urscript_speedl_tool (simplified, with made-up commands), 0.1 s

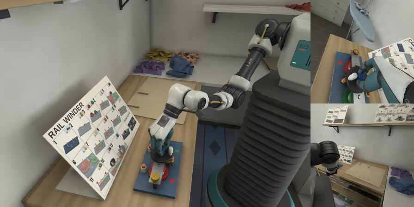R 28 553 535, -3 100 -3, -68 -4 -73, 15, tips 15 31 124, 24 61 125, 6 61 125, -10 43 56, -22 41 51. Base. Camera 642, 0 54 84, 100 0 0

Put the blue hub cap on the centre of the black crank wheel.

speedl(in_tool([0.000, 0.000, 0.000, 0.00, 0.00, 0.00]), a=5)
rq_move(198)
set_thumb([-0.002, -0.027, 0.001])
set_index([0.003, 0.023, 0.001])
set_middle([0.000, 0.024, 0.003])
set_ring([0.000, 0.000, 0.000])
set_little([0.000, 0.000, 0.000])
set_base([0.000, 0.000, 0.00])
